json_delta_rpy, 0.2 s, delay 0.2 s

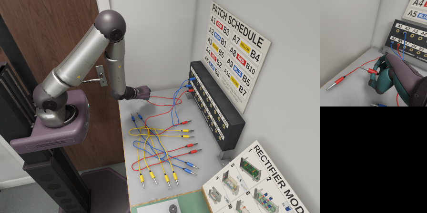R 431 234 93, 10 45 -89, 96 19 20, 2, tips 18 35 105, 19 57 107, 7 45 62, -10 43 56, -22 42 51. Base. Camera 346 -642 836, 15 71 -69, 98 -22 -1

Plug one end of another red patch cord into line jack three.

{"arm": {"position": {"x": 8.1, "y": -11.4, "z": 5.9}, "rotation": {"roll": 0.4, "pitch": 2.1, "yaw": -12.4}, "grip": 0.00, "thumb": {"thumb_x": 0.9, "thumb_y": 2.1, "thumb_z": -1.1}, "index": {"index_x": 1.5, "index_y": -3.0, "index_z": -0.9}}}
